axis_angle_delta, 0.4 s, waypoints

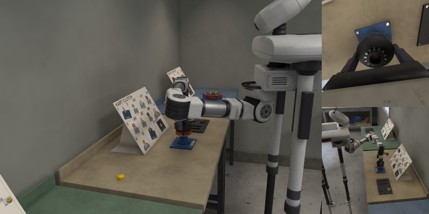R 570 -207 111, 0 0 -100, -20 -98 1, 95. Base. Camera 468 1145 584, 15 -95 -26, -99 -15 -4

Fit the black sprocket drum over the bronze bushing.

position: 0.0 0.0 -0.2; rotation: -0.44 -0.66 -0.60 0.1; gripper: 8.0
base: 0.0 0.0 0.0
